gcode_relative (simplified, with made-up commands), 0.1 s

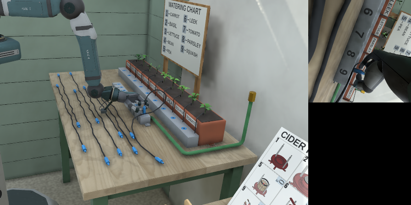R 385 -563 876, -9 -93 -35, 99 -13 10, 8, tips 14 30 106, 18 63 108, 6 44 65. Base. Camera -661 -1162 1427, 81 43 -39, 49 -87 6

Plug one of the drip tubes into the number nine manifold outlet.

G91 G1 X0.6 Y5.7 Z16.5 A-0.2 B-0.1 C0.5 S10.5
M100 (thumb) 0.5 1.0 -0.2
M100 (middle) 0.0 -0.4 1.3
